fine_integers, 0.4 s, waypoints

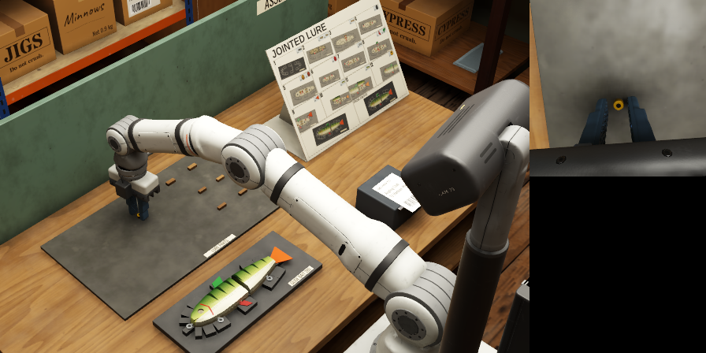R 786 61 26, -1 0 -100, -99 -15 1, 22. Base. Camera -351 843 1312, 52 -55 -66, -73 -69 0
78597,6057,2578,23784,-20399,-119,2248,0,0,0

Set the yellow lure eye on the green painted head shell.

78568,6022,2912,23762,-20392,-34,771,-4,0,3
